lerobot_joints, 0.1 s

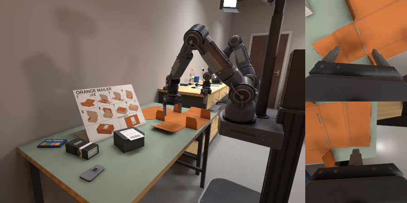R joints 7 25 -2 120 -32 35 19, 381 -262 102, 0 2 -100, -3 -100 -2, 0. L joints 12 37 17 109 -34 37 -2, 455 165 100, 7 -18 -98, -51 -85 12, 99. Torso joints 507. Base. Camera -46 1089 415, 57 -79 -23, -81 -59 2
{"right_j1.pos": 7.5, "right_j2.pos": 25.4, "right_j3.pos": -2.0, "right_j4.pos": 120.1, "right_j5.pos": -32.2, "right_j6.pos": 35.3, "right_j7.pos": 18.9, "right_grip.pos": 0, "left_j1.pos": 12.2, "left_j2.pos": 36.7, "left_j3.pos": 16.7, "left_j4.pos": 108.8, "left_j5.pos": -34.4, "left_j6.pos": 37.0, "left_j7.pos": -1.9, "left_grip.pos": 90, "t1.pos": 507.3, "forward.pos": 0.0, "left.pos": 0.0, "turn_left.pos": 0.0}

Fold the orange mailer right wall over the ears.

{"right_j1.pos": 4.0, "right_j2.pos": 23.6, "right_j3.pos": -3.4, "right_j4.pos": 125.3, "right_j5.pos": -34.5, "right_j6.pos": 33.3, "right_j7.pos": 23.9, "right_grip.pos": 0, "left_j1.pos": 10.6, "left_j2.pos": 39.4, "left_j3.pos": 18.9, "left_j4.pos": 109.4, "left_j5.pos": -36.3, "left_j6.pos": 34.2, "left_j7.pos": -5.7, "left_grip.pos": 90, "t1.pos": 507.3, "forward.pos": 0.0, "left.pos": 0.1, "turn_left.pos": 0.0}
